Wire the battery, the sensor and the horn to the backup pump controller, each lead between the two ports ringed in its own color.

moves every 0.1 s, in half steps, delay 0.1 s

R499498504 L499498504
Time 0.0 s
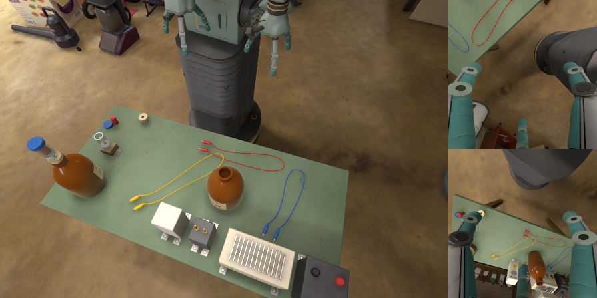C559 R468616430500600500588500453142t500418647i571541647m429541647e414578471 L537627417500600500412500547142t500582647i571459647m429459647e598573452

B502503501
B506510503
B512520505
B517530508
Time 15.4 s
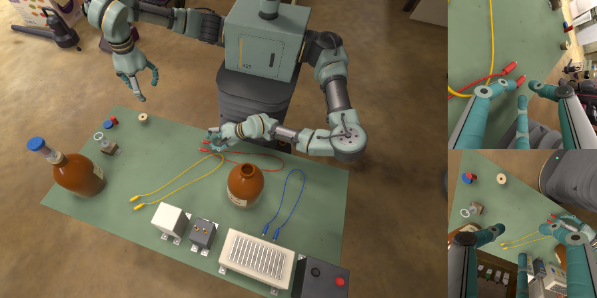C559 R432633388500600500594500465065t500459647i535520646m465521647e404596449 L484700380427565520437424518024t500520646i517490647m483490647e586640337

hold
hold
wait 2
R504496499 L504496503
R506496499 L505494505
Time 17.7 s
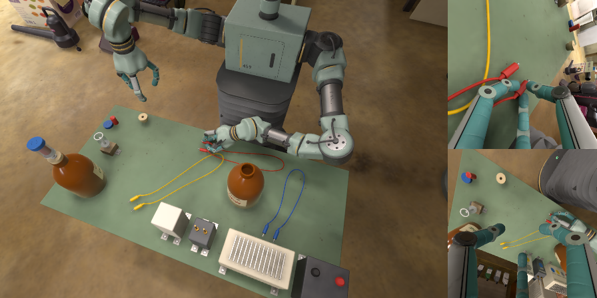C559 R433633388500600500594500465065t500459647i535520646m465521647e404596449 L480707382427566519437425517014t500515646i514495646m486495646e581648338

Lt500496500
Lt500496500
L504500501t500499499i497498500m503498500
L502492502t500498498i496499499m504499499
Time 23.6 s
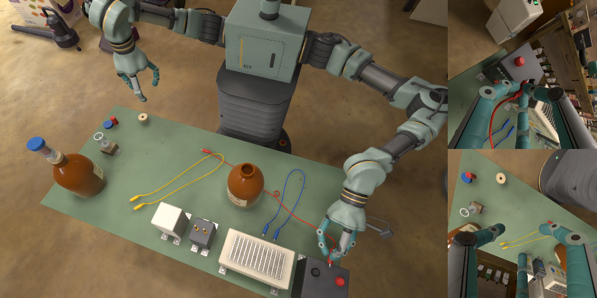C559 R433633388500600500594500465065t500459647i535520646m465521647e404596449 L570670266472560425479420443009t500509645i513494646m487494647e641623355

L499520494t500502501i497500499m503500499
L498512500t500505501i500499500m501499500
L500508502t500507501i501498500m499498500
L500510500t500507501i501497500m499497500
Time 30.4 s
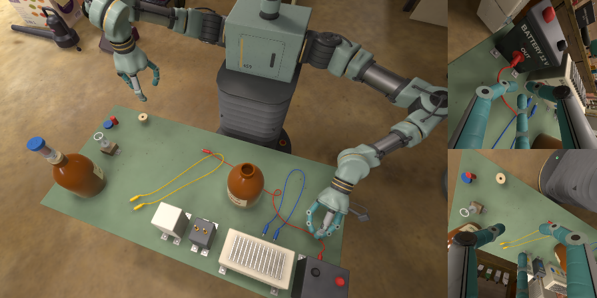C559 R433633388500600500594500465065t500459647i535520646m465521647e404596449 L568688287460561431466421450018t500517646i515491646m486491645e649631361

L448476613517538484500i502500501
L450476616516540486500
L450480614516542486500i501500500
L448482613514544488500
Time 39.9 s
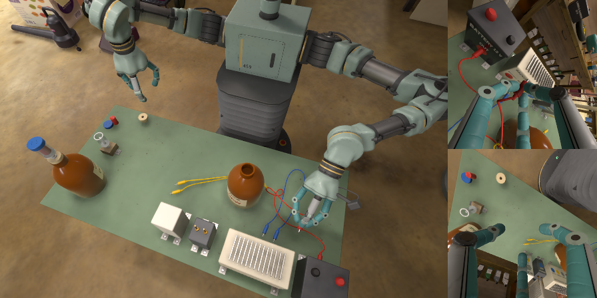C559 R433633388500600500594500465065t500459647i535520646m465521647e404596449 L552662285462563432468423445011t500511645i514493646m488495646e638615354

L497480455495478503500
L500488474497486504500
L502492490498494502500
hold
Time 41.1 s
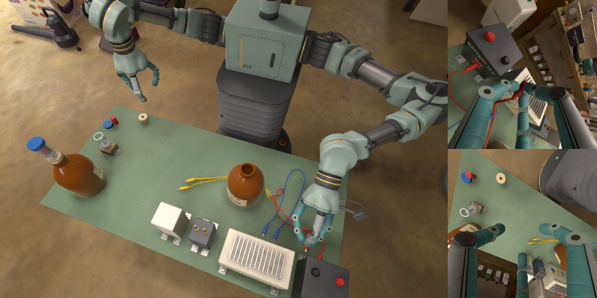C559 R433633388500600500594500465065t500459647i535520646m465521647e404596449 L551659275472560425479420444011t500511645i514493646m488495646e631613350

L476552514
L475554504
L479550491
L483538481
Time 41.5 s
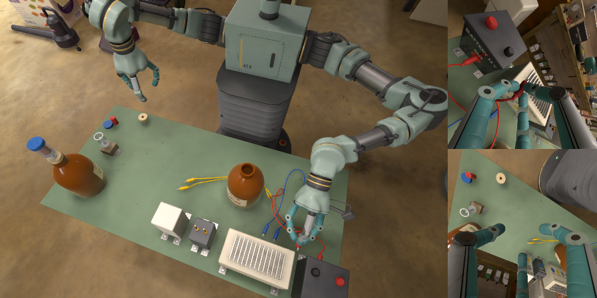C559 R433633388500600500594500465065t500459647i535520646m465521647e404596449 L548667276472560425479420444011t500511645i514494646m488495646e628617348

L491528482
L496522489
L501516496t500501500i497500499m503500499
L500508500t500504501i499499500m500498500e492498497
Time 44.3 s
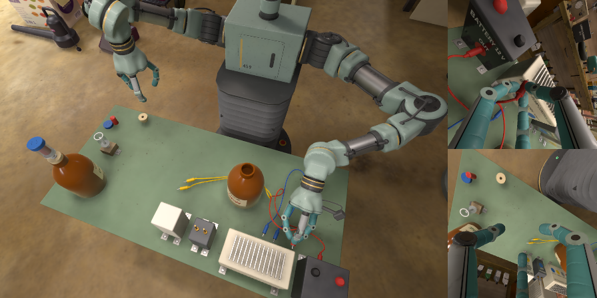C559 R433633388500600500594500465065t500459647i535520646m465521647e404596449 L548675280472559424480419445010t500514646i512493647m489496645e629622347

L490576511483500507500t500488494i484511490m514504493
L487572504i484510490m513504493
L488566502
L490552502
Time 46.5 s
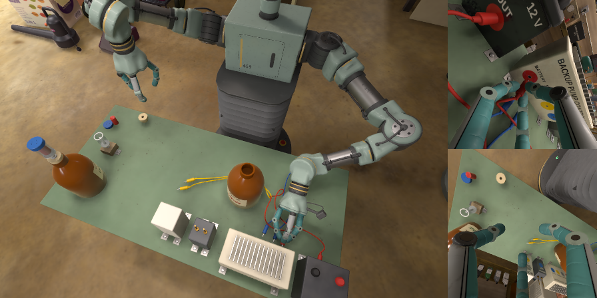C559 R433633388500600500594500465065t500459647i535520646m465521647e404596449 L545697282470549418483413454010t500514647i512493647m490495645e626641346

hold
L497496493500498500500
L494496489502494500500
L492496487
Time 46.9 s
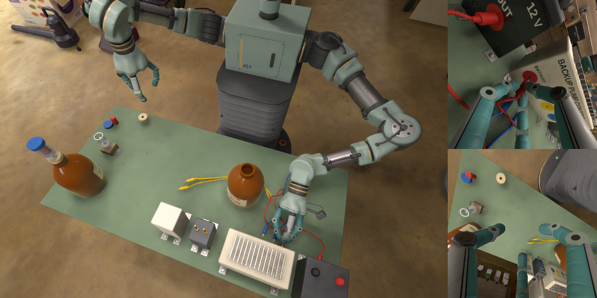C559 R433633388500600500594500465065t500459647i535520646m465521647e404596449 L544697281471549418484413454010t500514647i513493647m490494645e624641345

L493496491
L497498493
L499498494
L499498496
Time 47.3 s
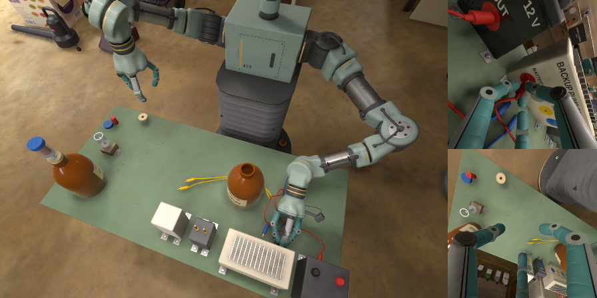C559 R433633388500600500594500465065t500459647i535520646m465521647e404596449 L543697280472549418484413453010t500514646i513493647m490494645e623641344

Li482511489m514506492
Lt501487494i480512488m516507491
Lt501485493i478514486m517508489
L500496498t501485492i477514485m518509488
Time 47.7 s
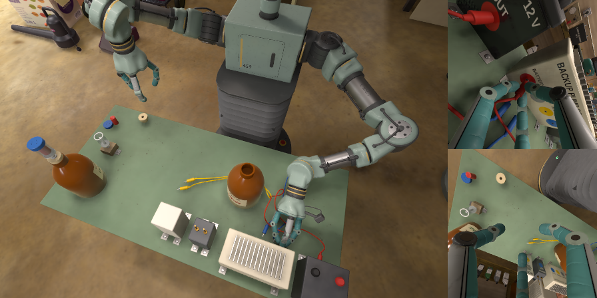C559 R433633388500600500594500465065t500459647i535520646m465521647e404596449 L543697279472550418484413453010t500513646i513493647m490494645e623641344

Lt501485492
Lt501485492i478514485
L500496498t501484491i475515483m520510487
L499496496t501484491
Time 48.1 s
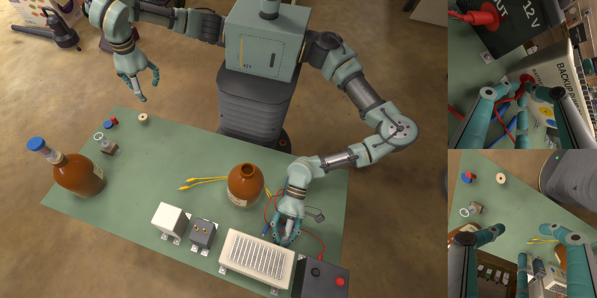C559 R433633388500600500594500465065t500459647i535520646m465521647e404596449 L543697279472550418484413453009t500513646i512493647m491494645e623641344

L497494491t501484491
L494494485t501484491
L495492483
L493492481498500500500
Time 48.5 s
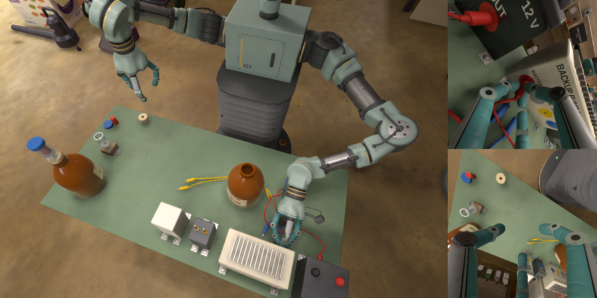C559 R433633388500600500594500465065t500459647i535520646m465521647e404596449 L543697278472550418484413453009t500512646i512492647m491494645e622640344

L495492483
hold
hold
hold
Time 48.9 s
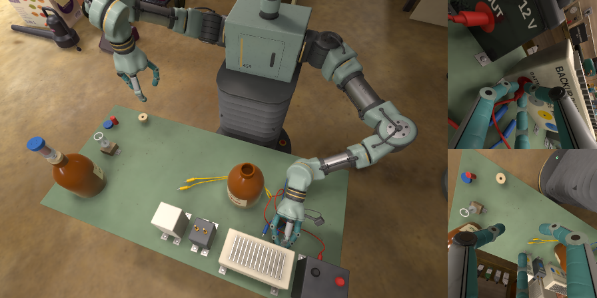C559 R433633388500600500594500465065t500459647i535520646m465521647e404596449 L542697277472550418484413453009t500511646i512492647m491493645e621640344

L499494496t501490495i482512489m515508491
L500496502t500497499i494504498m505502498
L500498502t500501500i501500500m499500500
L502496502t500502500i502499500m498499500
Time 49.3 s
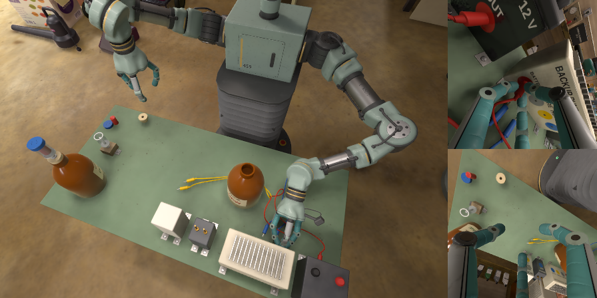C559 R433633388500600500594500465065t500459647i535520646m465521647e404596449 L542697277472550418484413453011t500512646i513491648m490493646e621640344

L504490511t500503499i502499499m497498499
L509480524t500504499i503498499m496498500e512488504
L512464540t500505500i503499499m496498500e521480507
L513454549502502498500t500504501i502500499m497499501e521470507
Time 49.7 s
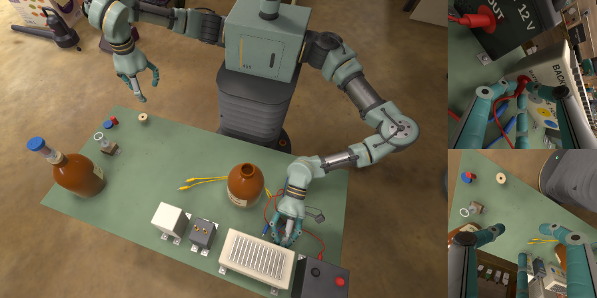C559 R433633388500600500594500465065t500459647i535520646m465521647e404596449 L543694281472549418484413453020t500517645i517489647m486491645e624639344

L498464540513508494500i501501500m498499501
L476482525522514489500i500501500m498500501
L458500510530518486500
L449514500533520485500
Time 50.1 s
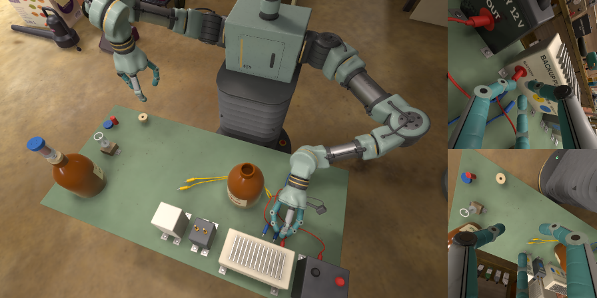C559 R433633388500600500594500465065t500459647i535520646m465521647e404596449 L542690286470557424478418447023t500519646i518490647m484490646e625633345

L449520500533520485500
L453526505531518484500
L464542509526516488500
L476558509522514491500
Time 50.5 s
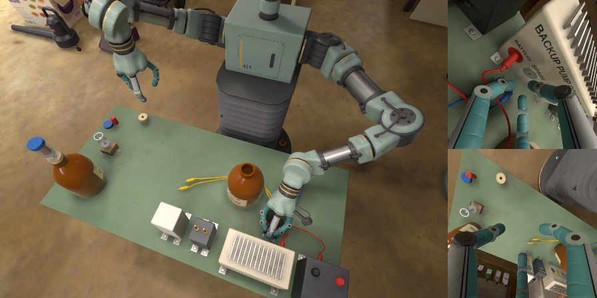C559 R433633388500600500594500465065t500459647i535520646m465521647e404596449 L532696287468574441463433435023t500519646i517490647m483491646e615626341

L492558511515508494500
L504542515
L516522529
L526508540
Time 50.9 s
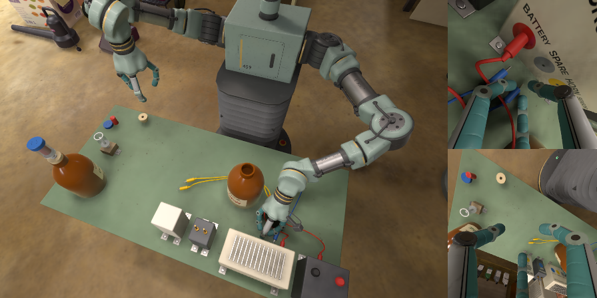C559 R433633388500600500594500465065t500459647i535520646m465521647e404596449 L531705289468580449458440432023t500519646i517490647m483491646e610628340

L533500546
L539498547
L540498545m500499500
L537498538498500502500
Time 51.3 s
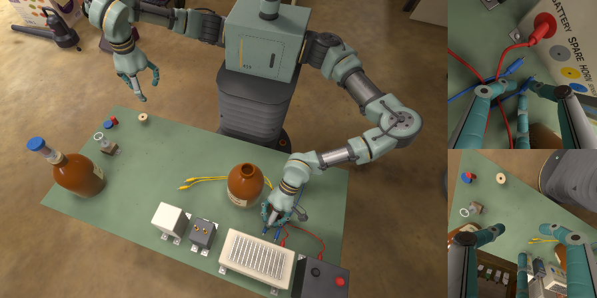C559 R433633388500600500594500465065t500459647i535520646m465521647e404596449 L537706297468580449458440432023t500519646i517491646m483491646e616629342

L521494523493500505500i500499500
L503492509487498508500
L487490494482498511500
L477490488480498513500
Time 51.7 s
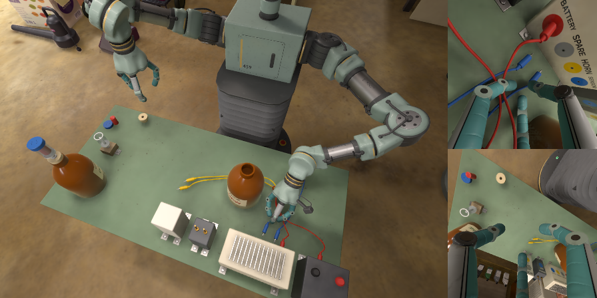C559 R433633388500600500594500465065t500459647i535520646m465521647e404596449 L539705300465575443461434436023t500519646i517490646m483490646e623632344

L481492489484498510500
L489494494489498506500
hold
hold
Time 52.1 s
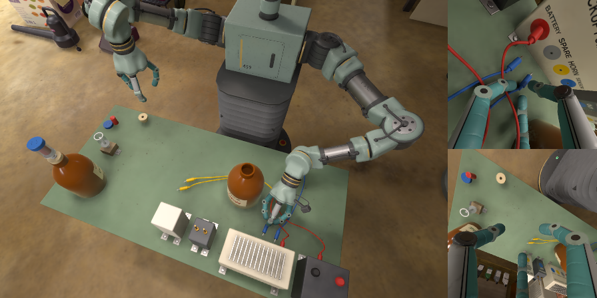C559 R433633388500600500594500465065t500459647i535520646m465521647e404596449 L537704298463569437465427441023t500519646i517490646m483490646e623636344

hold
hold
hold
hold
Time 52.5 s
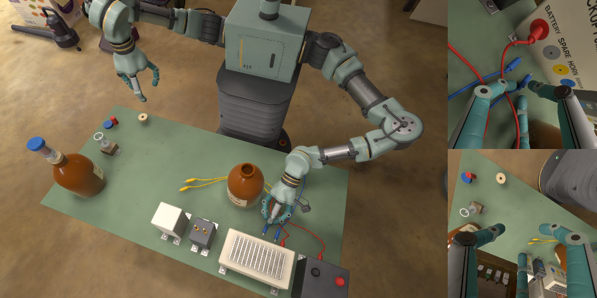C559 R433633388500600500594500465065t500459647i535520646m465521647e404596449 L536704298463568437465427441023t500519646i517490646m483490646e623636344

hold
hold
hold
hold
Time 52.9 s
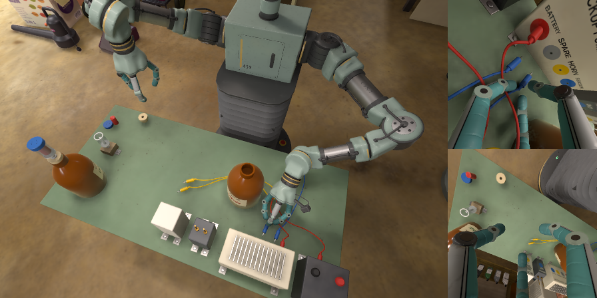C559 R433633388500600500594500465065t500459647i535520646m465521647e404596449 L537704298463568437465427441023t500519646i517490646m483490646e623636344

L491496491
L483498479498496500500
L480502475
L485510477
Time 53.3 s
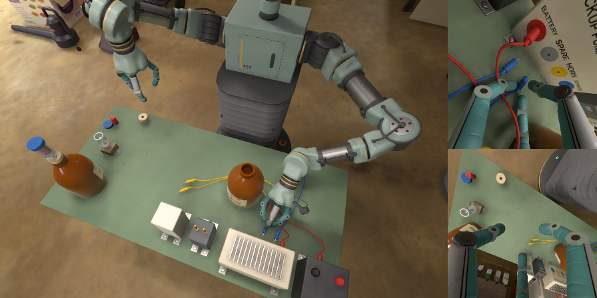C559 R433633388500600500594500465065t500459647i535520646m465521647e404596449 L535704296463568437466427441023t500519646i517490646m483490646e621636343

L492512487
L497514495t500496500i497502500m503502500
L502510502i496502500m504502500
L503510505t500495500
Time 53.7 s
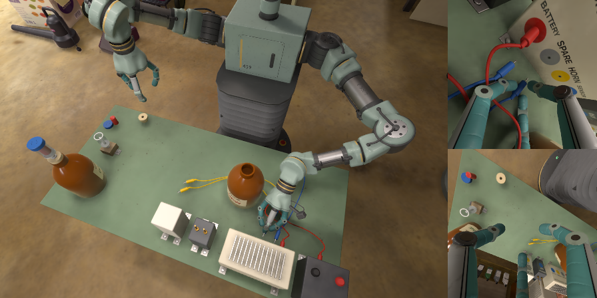C559 R433633388500600500594500465065t500459647i535520646m465521647e404596449 L533706293464568436466426441019t500517646i516492646m484492646e618637342

Lt500495500i496501500m504501500
L502508502t500496500i496500500m504500500
Lt500495500i500497501m504500501
Lt500495500m499497501
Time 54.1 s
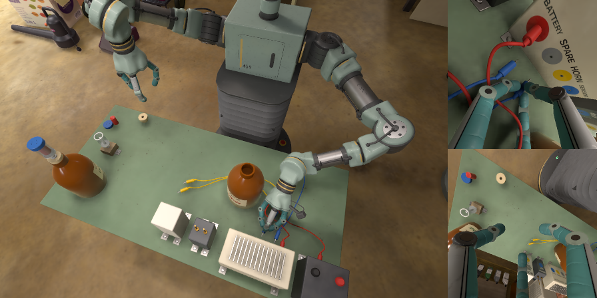C559 R433633388500600500594500465065t500459647i535520646m465521647e404596449 L533707293464568436466426441010t500512647i513496646m488496646e618638342

Lt500499499i497498499m502498499
L502504502t500497498i493501498m505500498
L502494502t500497498
L502480500
L502464500
L502456502
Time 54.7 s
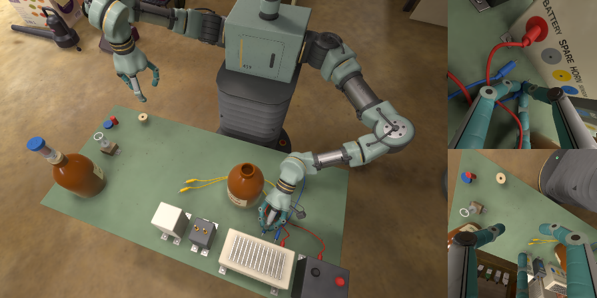C559 R433633388500600500594500465065t500459647i535520646m465521647e404596449 L533706293464568436466427441008t500509646i513495646m488495646e618637342

L502464502
hold
hold
hold
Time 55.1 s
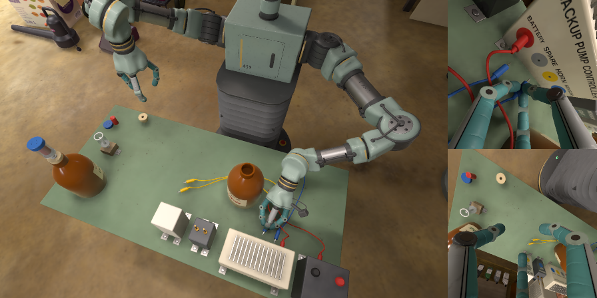C559 R433633388500600500594500465065t500459647i535520646m465521647e404596449 L533700293464568436466427441008t500509646i512495646m488495646e619633342

hold
hold
L502470498500498502500
L503442494
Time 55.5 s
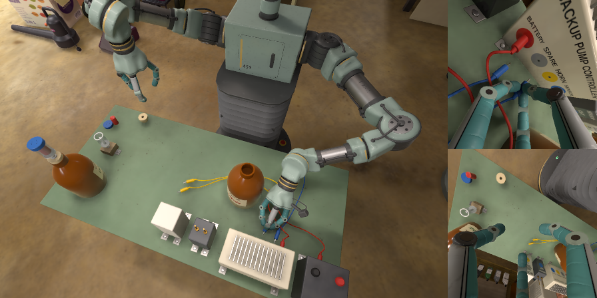C559 R433633388500600500594500465065t500459647i535520646m465521647e404596449 L533699293464568436466427441008t500509646i512495646m488495646e619633342

L504410488499496504500e507440505
L502398484497496504500
L495390481497496504500
L487390480497496504500
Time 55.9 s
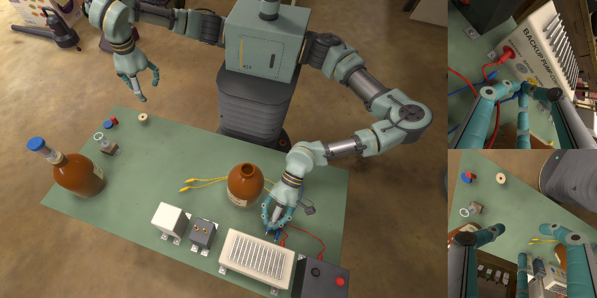C559 R433633388500600500594500465065t500459647i535520646m465521647e404596449 L533682290464566434469425441008t500509646i512495646m488495646e620622344

L471394481497494504500
L456400485497492504500
L438410493497492504500
L423418498497494504500
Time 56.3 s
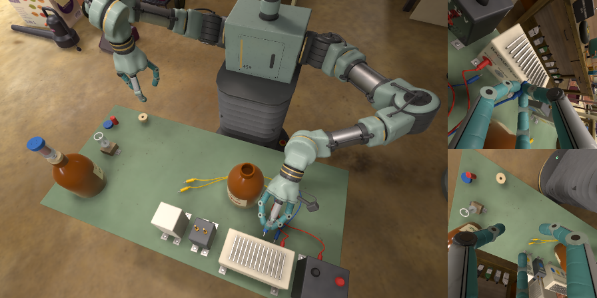C559 R433633388500600500594500465065t500459647i535520646m465521647e404596449 L527666287465565432473424441008t500508646i512495646m488495646e616614344

L412434505498494502500
L403448509498492500500
L398464517496492499500
L395478522496492499500
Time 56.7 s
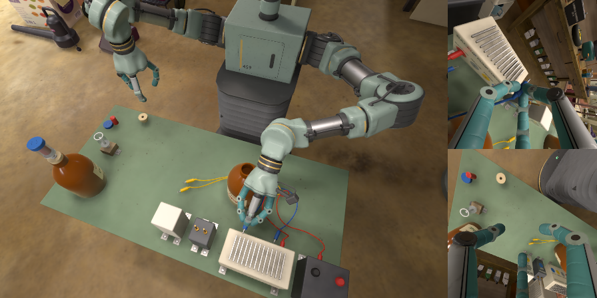C559 R433633388500600500594500465065t500459647i535520646m465521647e404596449 L511655287467564430476423441008t500509646i512495646m488495646e601605342

L396498531496494499500
L401518535496494499500
L415546542496496499500
L429564542496496501500
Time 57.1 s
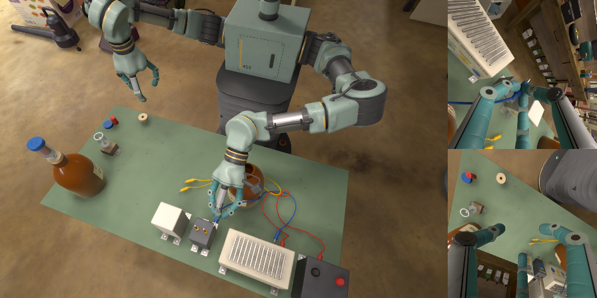C559 R432633388500600500594500465065t500459647i535520646m465521647e404596449 L492656293471562427478422442008t500509646i512495646m488495646e580603343

L443574544496498501500
L451578541496498501500e427544503
L464572523
L474562500498500500500
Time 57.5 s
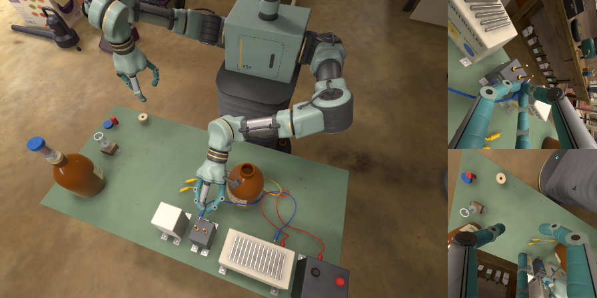C559 R433633388500600500594500465065t500459647i535520646m465521647e404596449 L481669300472560425479420443007t500508646i512495646m488495646e565609343

L488550486
L494538487i496501499m504501499
L501522492t500499500i499500500m501500500
L502512498t500501500i501500500m499500500
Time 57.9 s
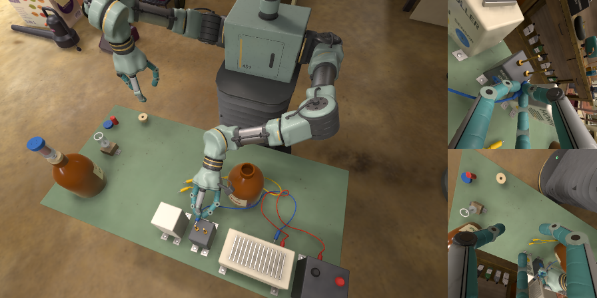C559 R432633388500600500594500465065t500459647i535520646m465521647e404596449 L478679298472560425479420444008t500508646i513495647m487495647e560617343

L502508500t500503500i502499500m498499500
L502510498t500504500i503498500m497498500
L502508498
Lm499499500
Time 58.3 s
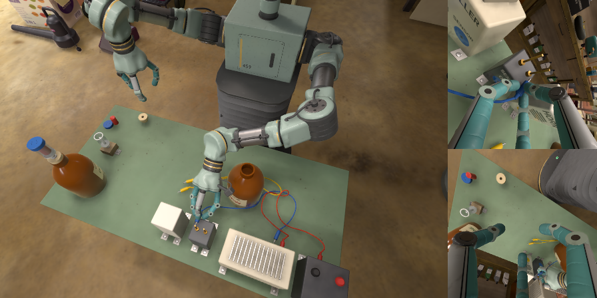C559 R433633388500600500594500465065t500459647i535520646m465521647e404596449 L478680298472560425479420444013t500512646i514495646m485494647e560618343

Li502497500m501500500
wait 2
Lt500502501i497500501m506501500
hold
Lm505502500
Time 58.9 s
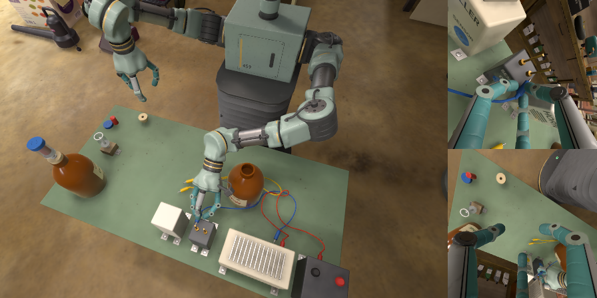C559 R433633388500600500594500465065t500459647i535520646m465521647e404596449 L478680298472560425479420444014t500513646i515493646m486494647e560619343

L502502498m501500499
Lt500494497i493502496m509504495
Lt500488494i485506492m516508490
Lt500484492i480510488m522511486
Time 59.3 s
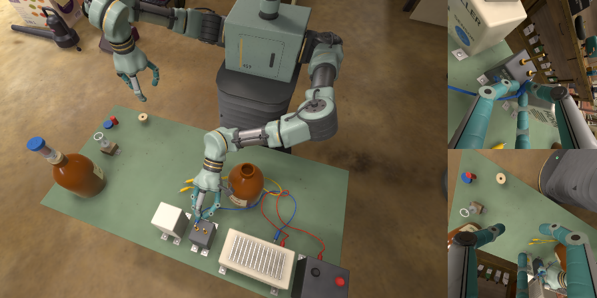C559 R433633388500600500594500465065t500459647i535520646m465521647e404596449 L478680298472560425479420444012t500514646i514494646m489494647e559619343

Lm521512486
L505498505t500486493
L508492515t500487493i482509489
L505488533
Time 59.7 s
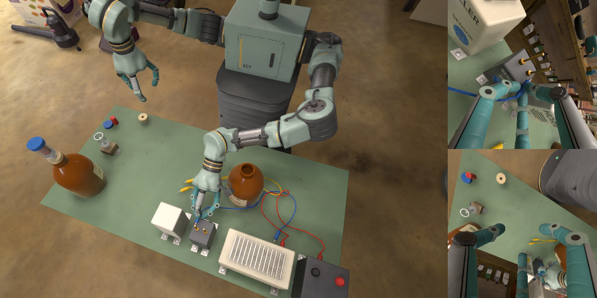C559 R432633388500600500594500465065t500459647i535520646m465521647e404596449 L477680298472560425479420444008t500512645i512495645m490495646e560619342

L498488554
L490496563494500497500
L489508557481500491500
L490518539472500484500
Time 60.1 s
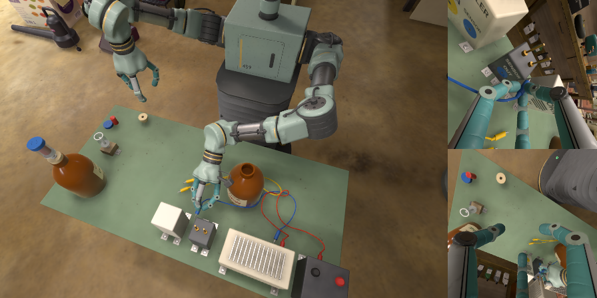C559 R433633388500600500594500465065t500459647i535520646m465521647e404596449 L477679306472560425479420444008t500512645i512495645m490495646e558616343

L495524517469502477500
L502522502472502471500
L509520497477502466500
L512518498484500461500
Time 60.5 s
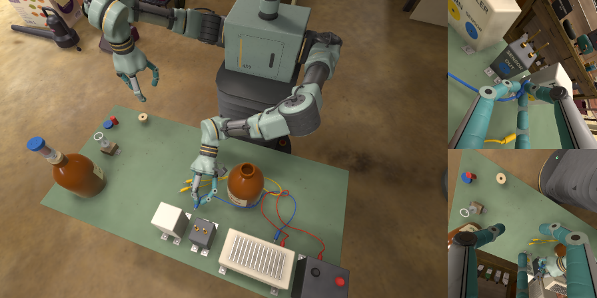C559 R432633388500600500594500465065t500459647i535520646m465521647e404596449 L476684310480547414465415461008t500512645i512495645m490495646e546619348

L512516498486498459500
L512516498486498459500e470532514
L511518496486500459500e476546509
L513520496486500461500e485556504
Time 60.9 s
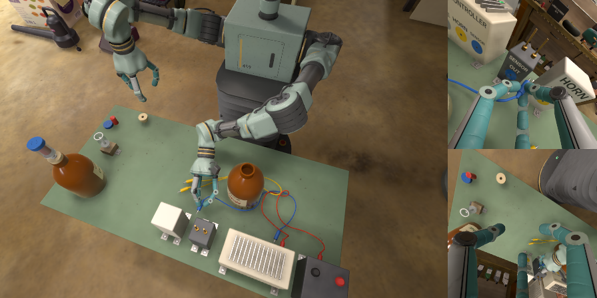C559 R432633388500600500594500465065t500459647i535520646m465521647e404596449 L478687309490543410447422468008t500512645i512495645m490495646e541621351

L513520496486500461500e483562505
L515520496484500461500e487566506
L515520496484500459500e489562508
L515520496486500461500e491562509
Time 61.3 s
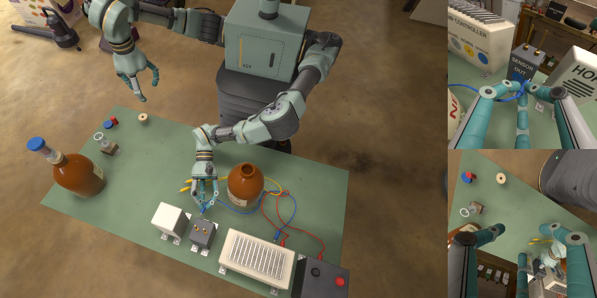C559 R433633388500600500594500465065t500459647i535520646m465521647e404596449 L480691307501535406426437475008t500512645i512495645m490495646e538634352

L515520496487500466500e497558508
L517522497490500474500e506562503
L521522493e512548498
L521518493497500495500e513532496
